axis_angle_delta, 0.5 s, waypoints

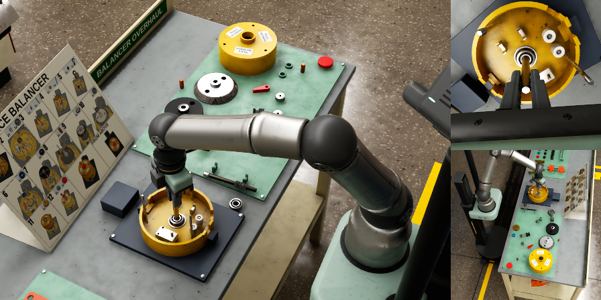R 487 164 1045, 0 0 -100, -84 54 0, 12. Camera -28 951 2236, 29 -60 -74, -91 -42 -1

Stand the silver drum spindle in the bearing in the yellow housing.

position: 0.0 0.0 -0.8; rotation: -0.73 0.66 0.19 0.2; gripper: 0.0
